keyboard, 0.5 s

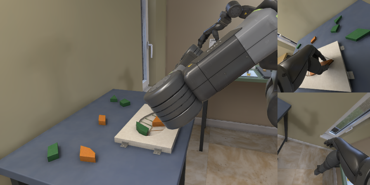R 400 132 1132, 0 100 0, -76 0 65, 96, tips 15 -12 123, 21 106 124, 4 106 125, -13 107 122, -28 104 102. L 78 303 682, -2 100 1, 100 3 -7, 5, tips 16 -30 124, 16 -57 126, 6 -45 63, -11 -43 56, -22 -42 51. Camera 1201, -1 33 94, 100 3 0

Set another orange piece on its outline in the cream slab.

L> f5 x5
